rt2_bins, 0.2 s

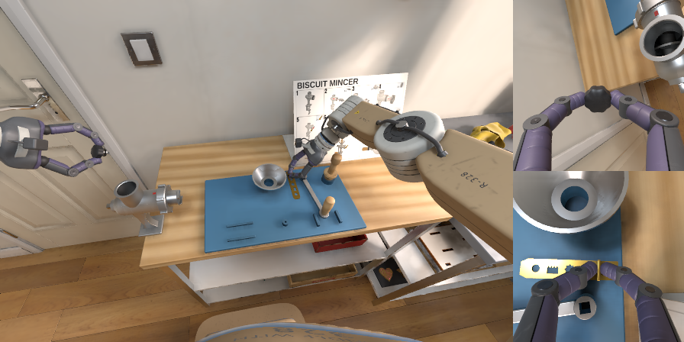R 545 -209 30, 2 52 -86, 100 -4 0, 2, tips 0 -9 146, 0 9 147. L 497 299 255, 49 -50 -72, -74 20 -64, 23, tips 0 19 145, 0 -20 146. Base. Head -9 49. Camera 99 -11 581, 65 -11 -75, -16 -99 0

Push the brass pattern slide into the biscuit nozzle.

0 128 128 128 128 128 128 255 128 133 125 128 119 124 128 128 128 128 128 128 239 128 128 128 128 128 128 128 128 128 128 128
